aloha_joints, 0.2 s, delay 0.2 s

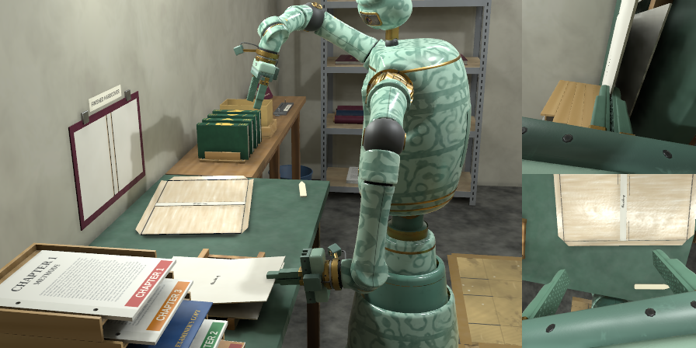R joints 129 6 -101 92 -100 88 -144, 463 58 340, 28 12 -95, 38 -93 0, 110. L joints 37 90 -115 75 -66 -93 133, 298 655 70, 99 -1 -13, -13 0 -99, 1. Torso joints 337. Base. Camera 34 1959 749, 20 -93 -31, -98 -20 -3
[0.645, 1.569, -2.001, 1.303, -1.160, -1.618, 2.324, 0.01, 2.243, 0.110, -1.755, 1.602, -1.745, 1.541, -2.521, 1.00, 0.337, 0.000, 0.000, 0.000]

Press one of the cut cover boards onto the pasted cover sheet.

[0.672, 1.689, -1.934, 1.493, -1.244, -1.497, 2.202, 0.00, 2.243, 0.111, -1.755, 1.602, -1.745, 1.540, -2.521, 1.00, 0.337, 0.000, 0.000, 0.000]
